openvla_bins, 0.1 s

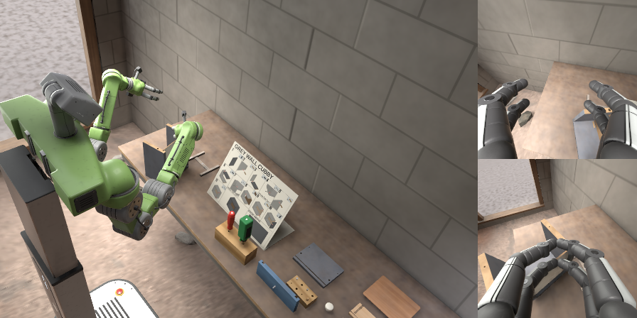R -272 -130 1991, -31 -6 95, 94 -15 30, 0, tips 18 -7 146, 18 6 146, -18 7 145, -18 -6 146. L -422 -326 2015, 45 2 89, 78 47 -41, 96, tips 18 58 146, 18 -55 146, -18 -55 146, -18 54 146. Base. Camera 2340, 8 -73 -67

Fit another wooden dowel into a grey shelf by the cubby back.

125 137 128 129 125 127 0 128 128 128 128 129 128 128 128 128 128 128 128 121 142 143 122 123 131 162 128 126 128 128 132 125 128 131 126 128 125 125 128 128 128
